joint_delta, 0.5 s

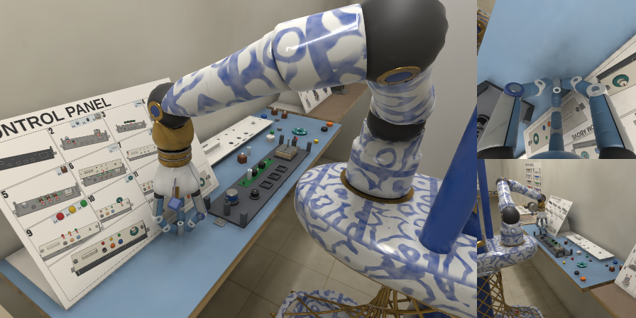R joints -92 58 -69 106 61 64 -10, 383 320 28, 0 0 -100, 99 17 0, 20, tips 0 -18 146, 15 9 146, -15 9 146. Torso joints 527. Base. Camera 57 663 433, 43 -76 -48, -86 -51 3

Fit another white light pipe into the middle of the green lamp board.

R500499500500500499500487t500508501i494496501m506497501
